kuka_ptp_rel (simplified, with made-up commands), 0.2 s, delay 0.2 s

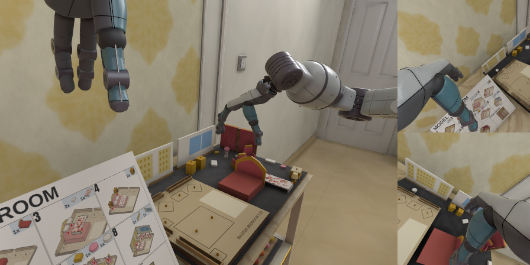R joints 97 42 -65 129 48 -96 68, 632 -58 1005, 0 -1 -100, 99 13 0, 119, tips 21 -19 148, 30 131 152, 6 132 153. L joints 90 108 -32 132 98 -74 32, 464 452 1228, 0 0 -100, -100 0 0, 119, tips 22 14 152, 30 -130 154, 6 -130 154. Torso joints 422. Base. Camera 130 564 1287, 70 -63 -34, -65 -76 5

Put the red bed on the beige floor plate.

R: PTP_REL {A1 -3.21, A2 0.92, A3 -1.21, A4 0.94, A5 -3.25, A6 2.40, A7 -0.86}
R: SET_thumb({thumb_x 0.4, thumb_y -0.1, thumb_z -0.9})
R: SET_index({index_x 0.0, index_y -1.4, index_z 0.8})
